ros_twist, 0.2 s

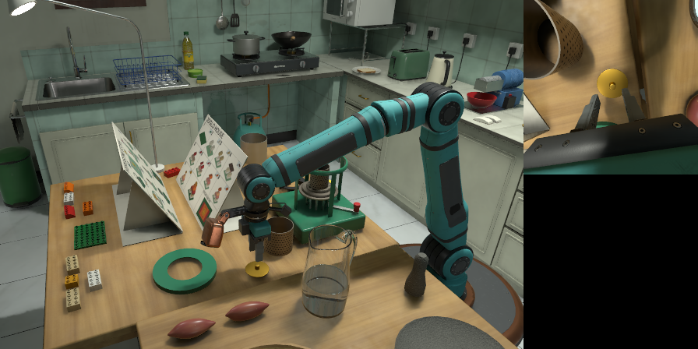R 692 -340 69, 0 0 -100, 44 90 0, 40. Base. Camera 1370 300 811, -65 -60 -47, -68 74 1

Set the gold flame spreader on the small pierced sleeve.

twist: {linear: {x: 0.001, y: 0.007, z: -0.033}, angular: {x: 0.00, y: 0.00, z: 0.00}}
gripper: {position: 0.040}
cmd_vel: {linear: {x: 0.000, y: 0.000}, angular: {z: 0.00}}
